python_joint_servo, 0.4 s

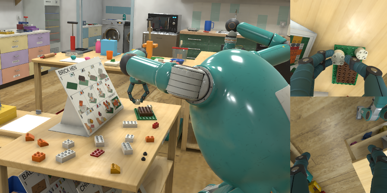R joints 129 145 -73 130 117 -107 -72, 248 -462 943, 0 0 -100, 0 100 0, 126, tips 0 -75 146, 12 74 147, -12 74 147. L joints 124 15 -76 52 -90 90 -68, 568 -116 781, 1 1 -100, -67 -74 -1, 22, tips 0 21 145, 12 -17 147, -12 -19 146. Torso joints 315. Base. Camera -402 1117 1251, 58 -77 -28, -79 -61 5
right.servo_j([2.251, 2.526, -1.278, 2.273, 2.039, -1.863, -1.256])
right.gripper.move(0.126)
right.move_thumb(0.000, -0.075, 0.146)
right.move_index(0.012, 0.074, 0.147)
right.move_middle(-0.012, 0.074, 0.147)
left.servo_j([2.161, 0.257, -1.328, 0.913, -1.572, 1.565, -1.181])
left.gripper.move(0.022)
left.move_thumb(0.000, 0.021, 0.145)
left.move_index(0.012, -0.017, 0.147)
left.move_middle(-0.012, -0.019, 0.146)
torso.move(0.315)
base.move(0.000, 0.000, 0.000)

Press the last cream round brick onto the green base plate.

right.servo_j([2.251, 2.526, -1.279, 2.272, 2.039, -1.862, -1.258])
left.servo_j([2.165, 0.237, -1.332, 0.881, -1.579, 1.555, -1.196])
left.gripper.move(0.008)
left.move_thumb(0.000, -0.001, 0.136)
left.move_index(0.012, 0.001, 0.140)
left.move_middle(-0.012, -0.002, 0.140)
